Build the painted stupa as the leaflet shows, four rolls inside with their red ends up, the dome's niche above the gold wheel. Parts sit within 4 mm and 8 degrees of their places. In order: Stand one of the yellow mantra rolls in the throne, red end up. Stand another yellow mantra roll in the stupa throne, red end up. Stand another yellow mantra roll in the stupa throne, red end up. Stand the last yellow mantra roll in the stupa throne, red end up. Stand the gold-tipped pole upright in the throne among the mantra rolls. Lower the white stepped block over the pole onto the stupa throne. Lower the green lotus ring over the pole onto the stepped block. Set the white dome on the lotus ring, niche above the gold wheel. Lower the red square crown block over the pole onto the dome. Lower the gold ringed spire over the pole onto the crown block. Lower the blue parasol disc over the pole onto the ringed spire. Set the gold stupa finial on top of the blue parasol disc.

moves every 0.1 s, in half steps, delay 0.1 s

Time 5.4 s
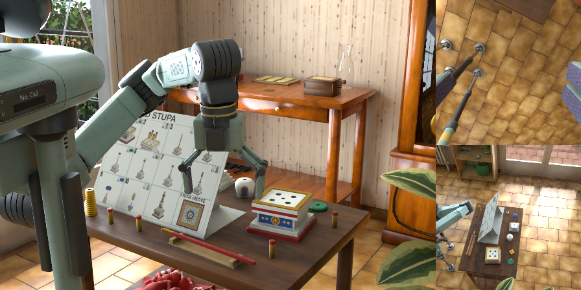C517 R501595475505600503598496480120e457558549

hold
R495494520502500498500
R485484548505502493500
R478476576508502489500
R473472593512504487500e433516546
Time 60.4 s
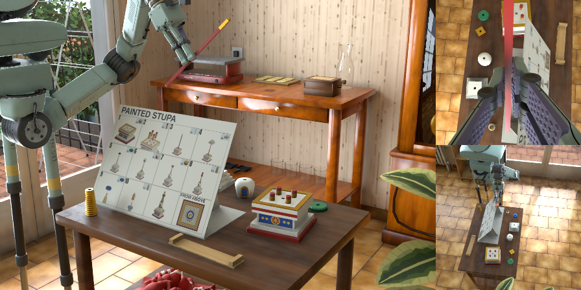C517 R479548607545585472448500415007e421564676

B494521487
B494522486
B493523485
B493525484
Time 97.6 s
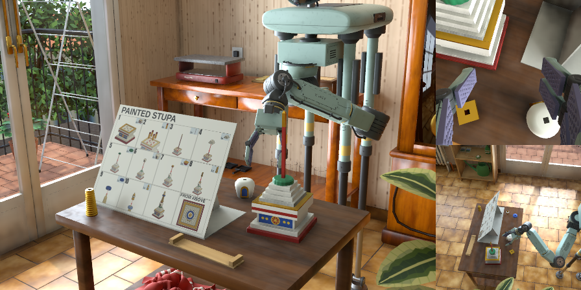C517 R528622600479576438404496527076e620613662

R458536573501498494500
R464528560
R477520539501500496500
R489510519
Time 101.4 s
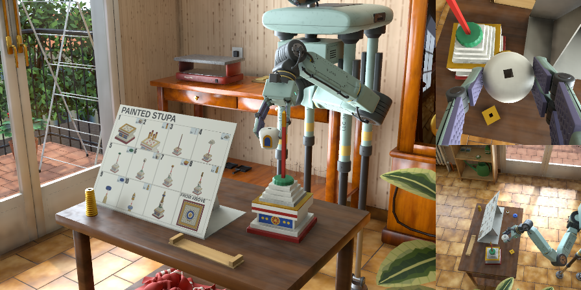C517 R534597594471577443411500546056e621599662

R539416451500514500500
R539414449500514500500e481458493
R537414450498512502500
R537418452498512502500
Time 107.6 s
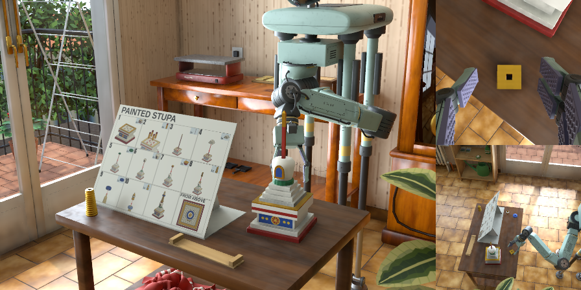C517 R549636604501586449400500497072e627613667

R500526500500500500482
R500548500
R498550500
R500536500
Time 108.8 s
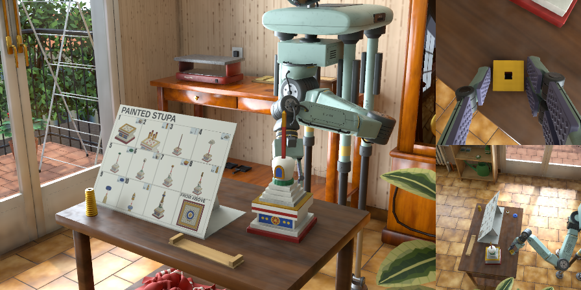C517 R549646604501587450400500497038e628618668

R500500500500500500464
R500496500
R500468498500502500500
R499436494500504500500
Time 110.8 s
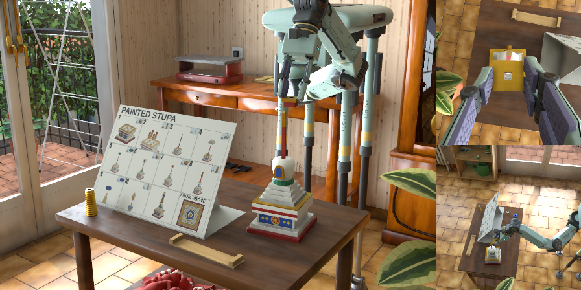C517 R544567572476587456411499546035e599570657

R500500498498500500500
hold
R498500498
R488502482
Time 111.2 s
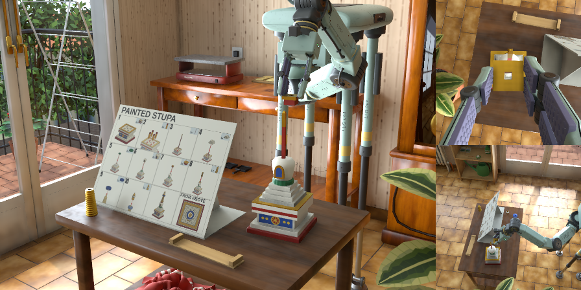C517 R544566571477586456411500546035e599569657

R478502465
R475502462
R480504469498500500500
R488506482
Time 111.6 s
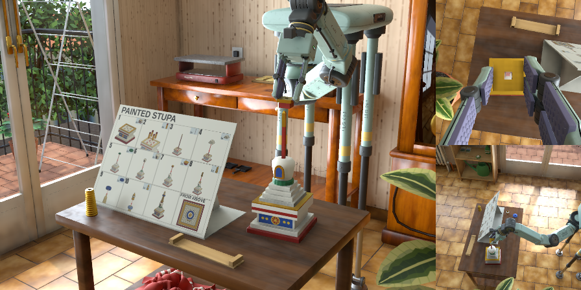C517 R540567565476587456412499547035e590567656

R495510491
R498514498
R500518500
R500526500
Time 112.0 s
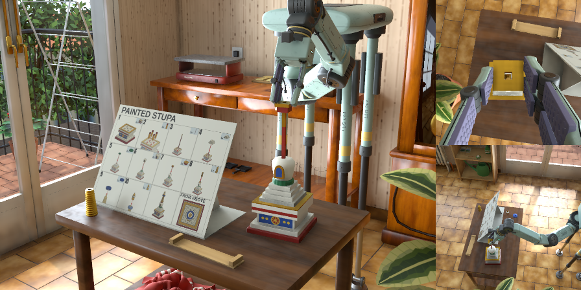C517 R539569563477586455411500547035e589567656

R502534500
R502546498
R500560500
R500576498
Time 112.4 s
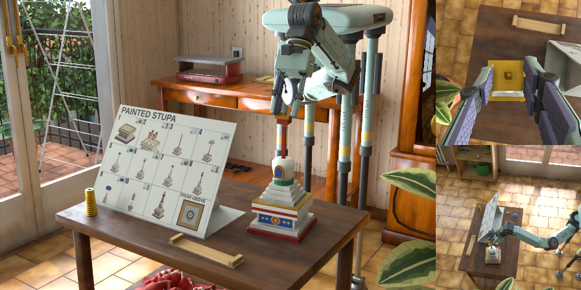C517 R539578563477586455411500546035e593573655

R500582500
R502576500
R502558500
R500538500e510534499
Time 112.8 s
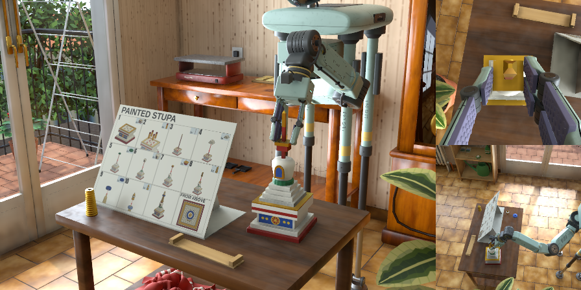C517 R539595563477586455411500546035e601584654

R500524500
R500510500
hold
hold
R500502500500500500515
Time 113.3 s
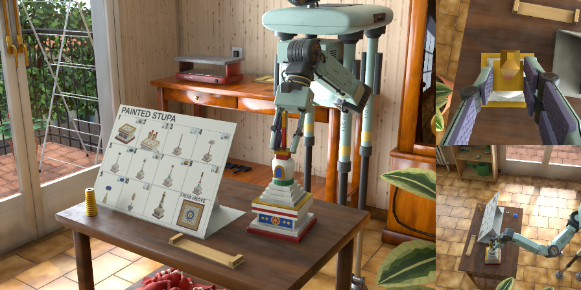C517 R539599563476586455412500547035e602588653

hold
hold
hold
hold
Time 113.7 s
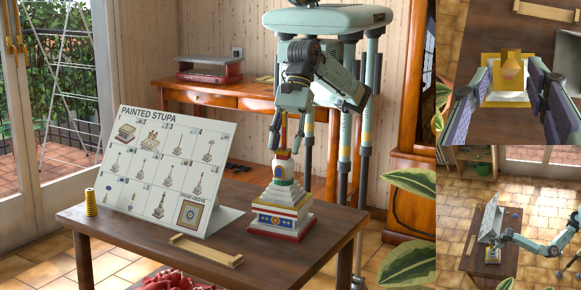C517 R539599563476586455412500547049e602589654

hold
R504496503
R513484522
R520468545
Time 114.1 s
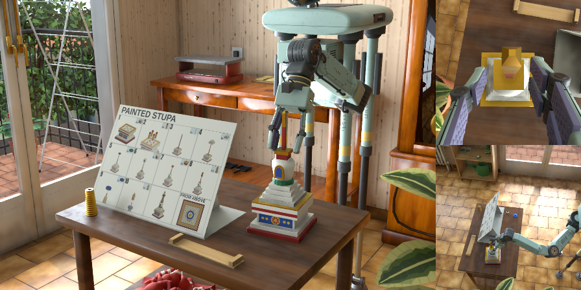C517 R540598563476586455411500547050e602589654

R504458561491498505500
R477460568483494510500
R447470562476490511500
R428476553474488513500
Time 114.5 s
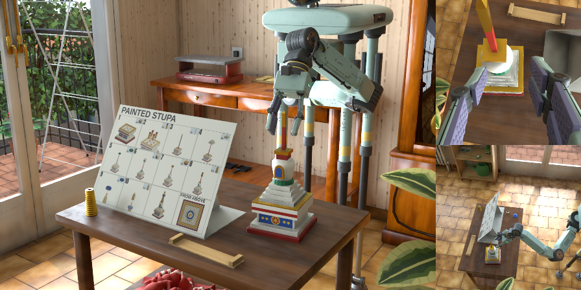C517 R538590577474580446410500543050e612589657

R421480548472488514500
R417480547470488514500
R417480549468488512500e477506489
R423482548470488512500
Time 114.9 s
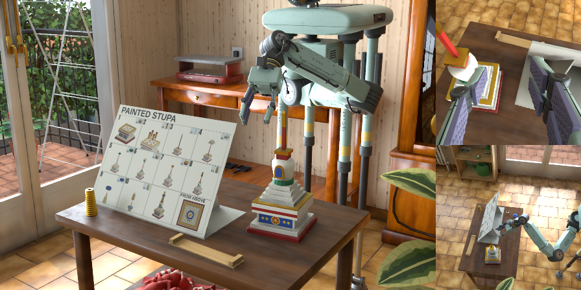C517 R520585587474563427406500534050e612590657

R432484541474490511500
R450486530479492505500
R471492518488496502500
R489498507
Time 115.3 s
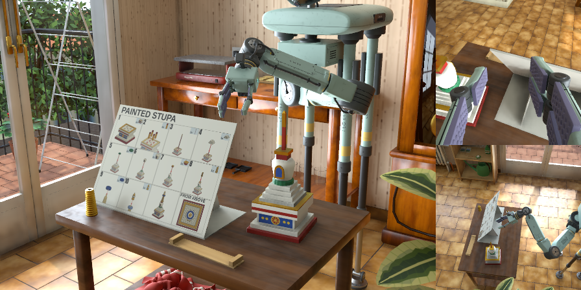C517 R507582595476547415404500528050e605589655

hold
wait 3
B500499501
B500496502
B500494504
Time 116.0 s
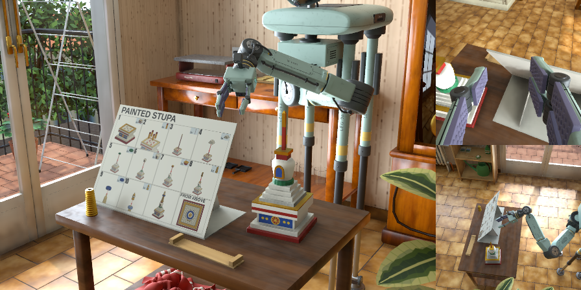C517 R507582595476547415404500527050e604589654

B500491505
B500489507
R500500500 B500486509
B500484510
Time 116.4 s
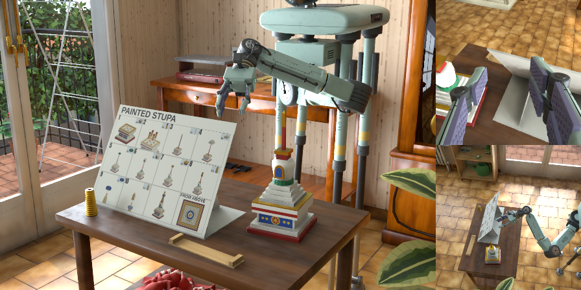C517 R507582596477547415403500526050e603589656

B499482511
B499480513
B500478514
B500474516
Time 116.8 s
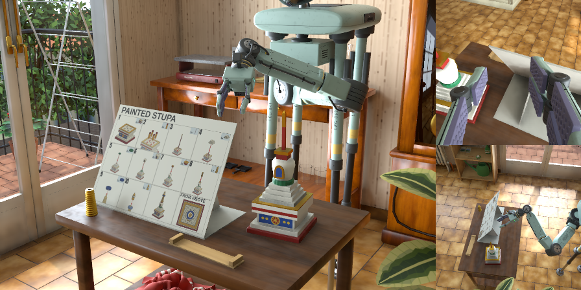C517 R507582597480547414403500523050e602589661

B500473517
B500471518
B500469519
B500466521
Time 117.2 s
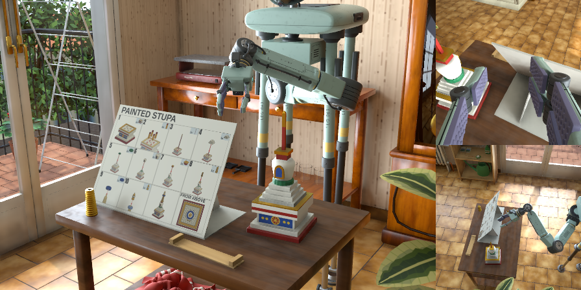C517 R507582599485547413402500518050e598589668

B500466522
B500465523
B500462524
B500461524
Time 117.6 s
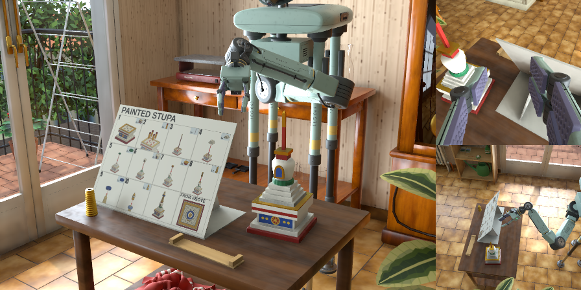C517 R508582602490547412401500511050e594589676

B500460525
B500459526
B500458526
B500457527
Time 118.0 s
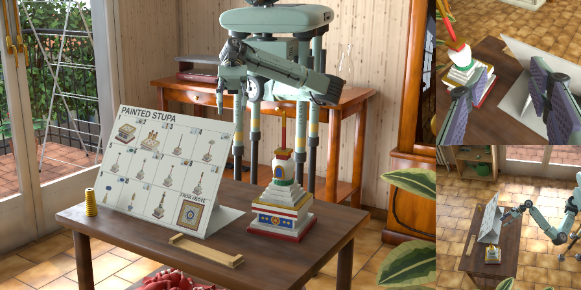C517 R508582605497547412400500503050e588589686

B500456528
B500456528
B500455528
B500455528
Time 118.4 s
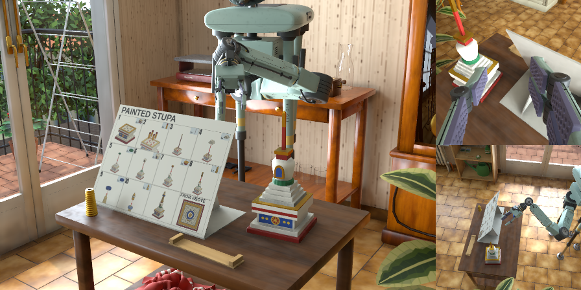C517 R507582608505547412400500495050e580589695

B500453529
B500455529
B500454529
B500455528
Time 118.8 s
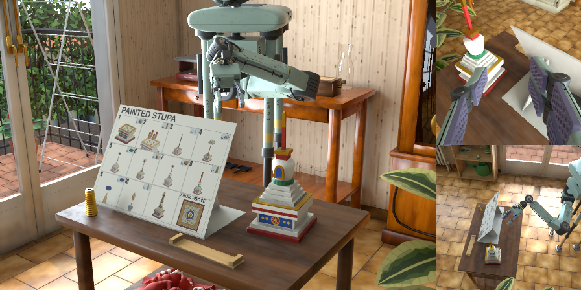C517 R507582611512547413401500486050e572589705

B500455528
B500455528
B500456528
B501457528
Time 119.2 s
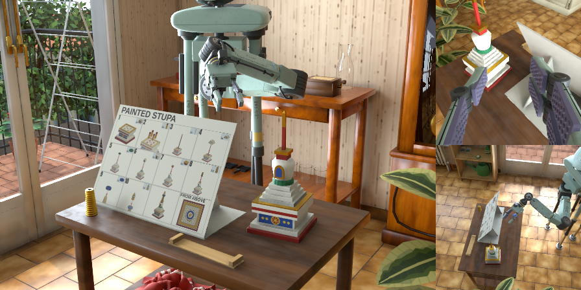C517 R505582615520547414403500478050e562589713

B501457527
B500458526
B499460525
B500462524
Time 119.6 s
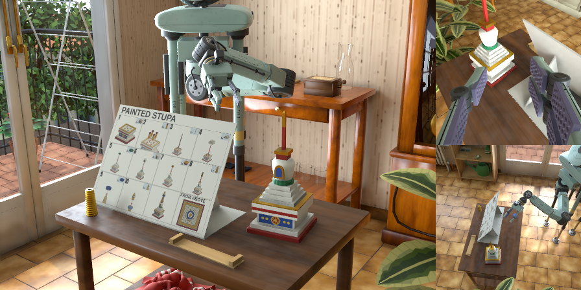C517 R504582617527547416405500470050e553589721

B500463524
B500464523
B500465521
B500467520
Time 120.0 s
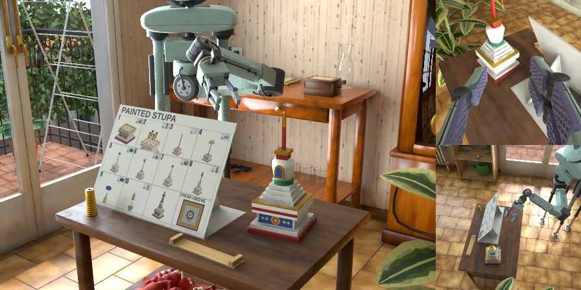C517 R504582620533547418407500463050e544589727

B500469520
B500472518
B500474516
B500476515
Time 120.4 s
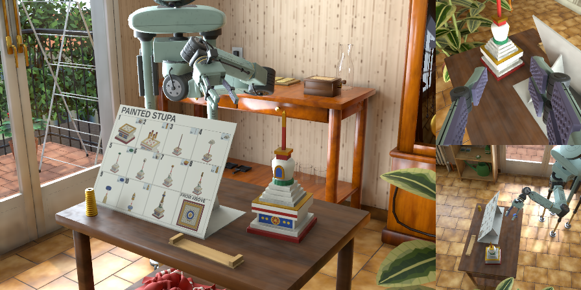C517 R502582622538547420410500457050e537589731

B499477515
B499480513
B500482511
B500484509
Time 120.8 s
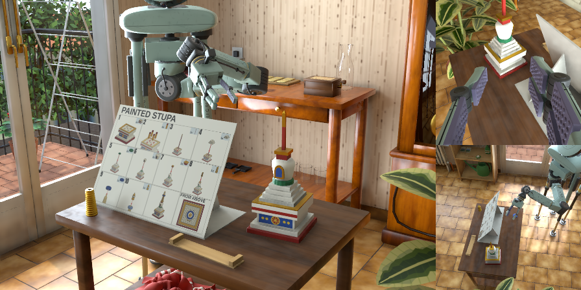C517 R501582624541547422412500453050e531589734

B500486508
B500490507
B500492506
B500494504
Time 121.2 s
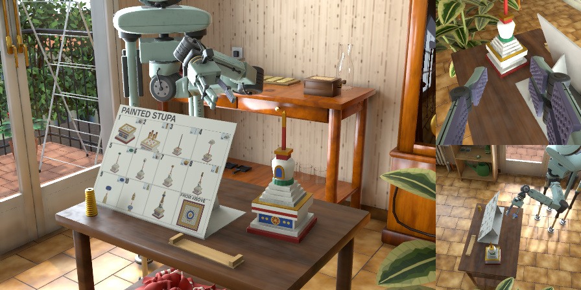C517 R501582624543547423413500451050e528589735

hold
hold
hold
hold
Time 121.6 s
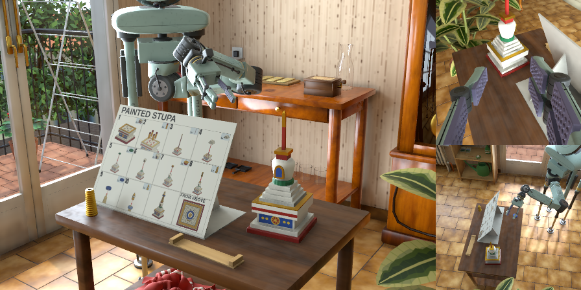C517 R501582624544547423413500450050e527589735

hold
R471488488504496503496
R439478476507494505500
R412472466509492505500
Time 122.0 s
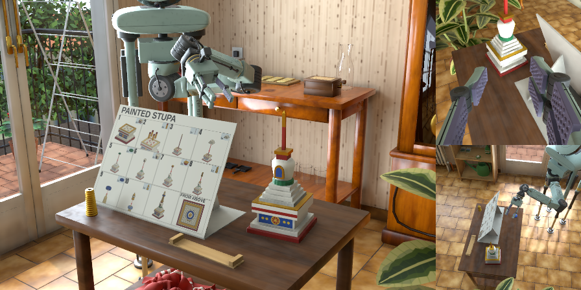C517 R497580623544549425414500449049e525588733

R404472463511490506500
R400476460511488508500
R398482460509488507500
R396488460509490507500
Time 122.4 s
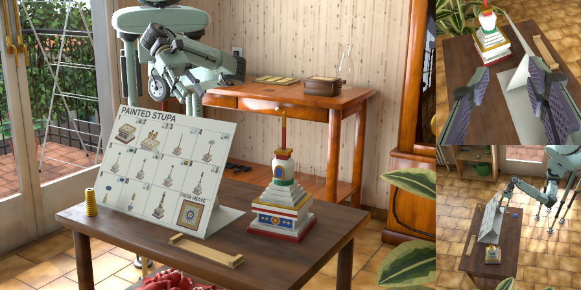C517 R476575614547557433418500442046e510577714

R396496460509490507500
R398508460509490505500
R396520460507490505500
R404532463505492507500
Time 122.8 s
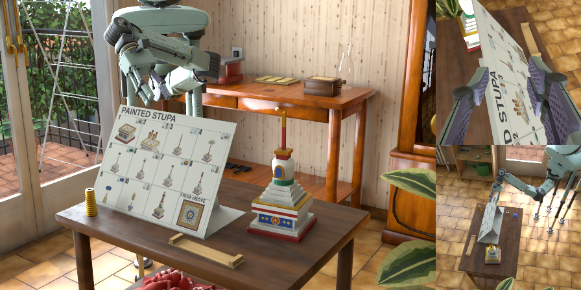C517 R453575605549565442423501436046e488570699

R406542465505492507500
R412554466505492505500
R411566468505492505500
R421574473503492506500
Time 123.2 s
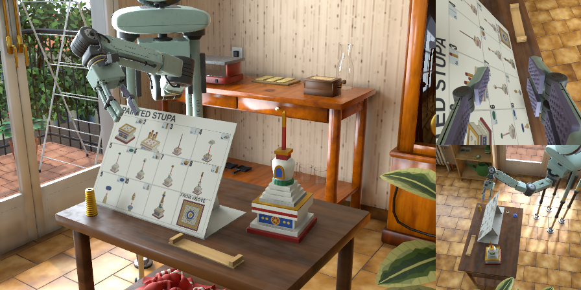C517 R433585597550569449428501430046e466572689

R427584476503494506500
R434590479503494504500
R442592482503492504500
R444594484503492504500
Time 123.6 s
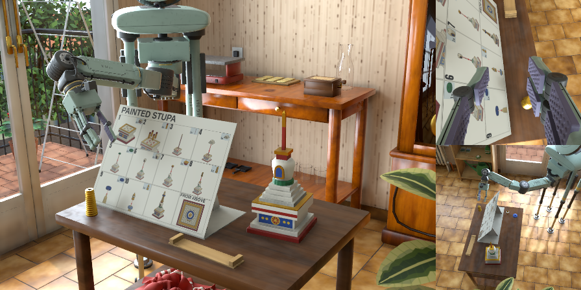C517 R418603592551573454433501426046e448580684

R446596485503494504500
R453582488503494504500
R463564491501496504500
R481534493
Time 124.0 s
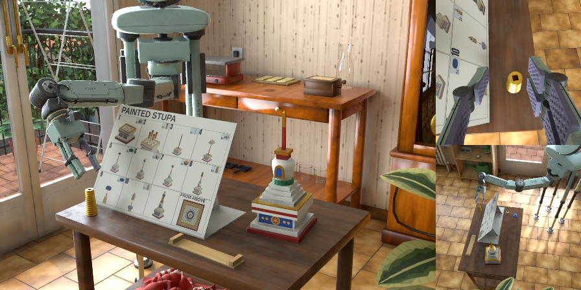C517 R407623589551576460437501422046e433589684

R494510497500500502500
hold
R500500500
hold
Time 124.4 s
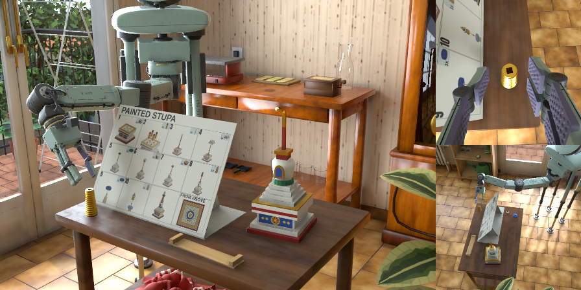C517 R405625589550577460437500422046e429591684

hold
hold
R500502500
hold
hold
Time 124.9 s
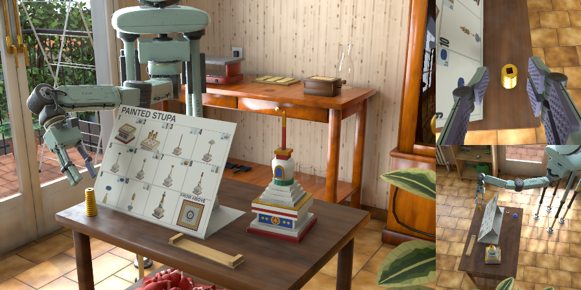C517 R405626588550577460437500422046e430591684

hold
R509528493
R516556486
R514560488
R507544493
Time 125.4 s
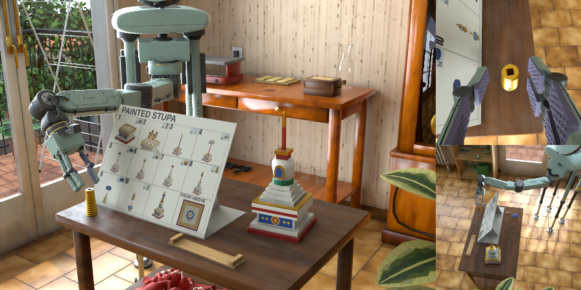C517 R407631587550577460437500422046e431594683

R504522497
hold
R500500500
hold
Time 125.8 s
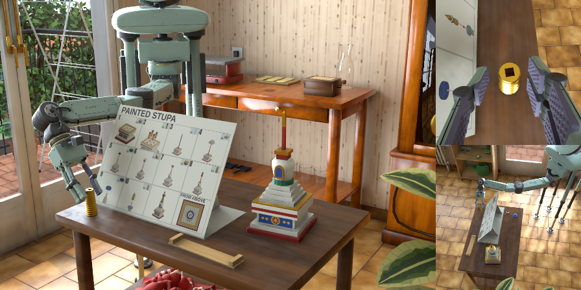C517 R408637586550577460437500422046e431597683

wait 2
R500500500500500500460
R500500500500500500460
R500500500500500500460
R500500500500500500461
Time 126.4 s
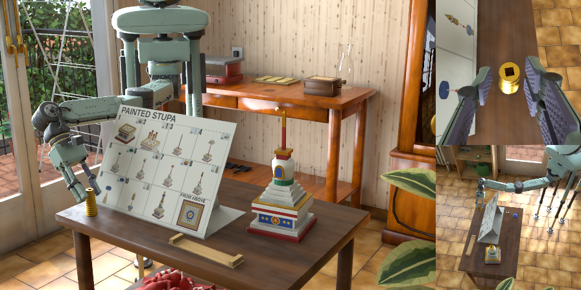C517 R408637586550577460437500422035e431597683

hold
hold
hold
hold
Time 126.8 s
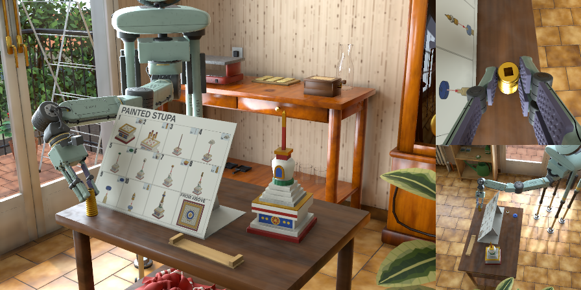C517 R408637586550577460437500422025e431597683

R502482502
R502448502
R509416507500504500500
R518398517500510500500e547460496
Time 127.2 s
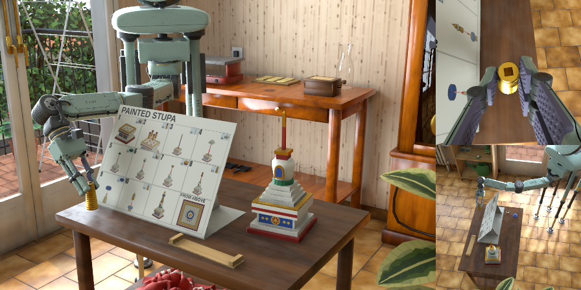C517 R408630586550577459437500422025e432594683

R529396522502512500500
R535396527502514500500
R534396529502514502500
R536396529502516502500
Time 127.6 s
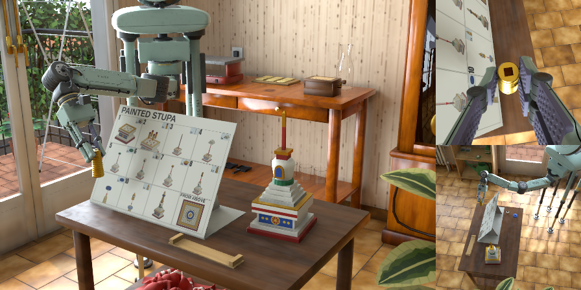C517 R415608592545577455429500429025e444585683

R536396529502516500500
R538398529502516500500
R544400530502516500500
R550406533502516500500
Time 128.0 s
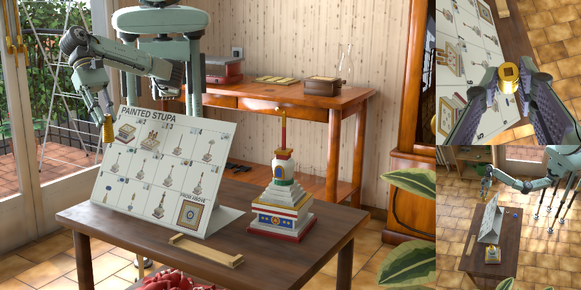C517 R423585598538578451421500439025e457574687

R556410536502516500500
R566416537502518500500
R575426540500518500500e572480532
R583442541500518500500
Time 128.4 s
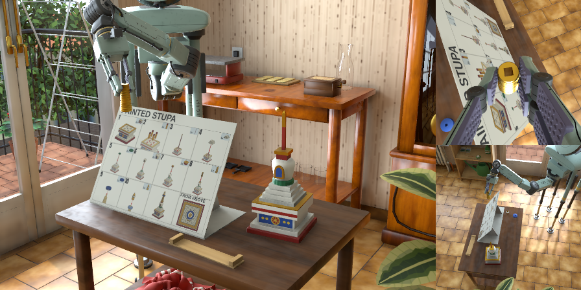C517 R436566606531579447414500450025e470565693

R591456542502518500500
R597470545502516500500
R599484546500514500500
R599496548500514500500e594508563
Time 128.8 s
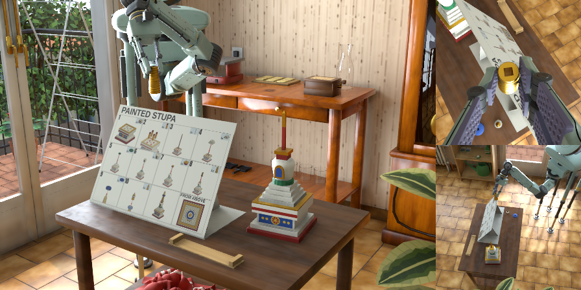C517 R456558617524579443408500462025e488564702

R598504551500512500500e592514569
R599512558500510500500e589516576
R595518557502510500500e582518582
R595524559500510500500e578516593
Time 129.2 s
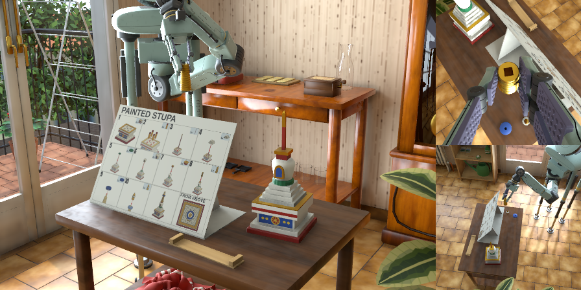C517 R477559629519578441405500470025e508567717

R589528558500508500500e568520594
R589532560500508500500e561536587
R587534562500508500500
R586538564500506500500
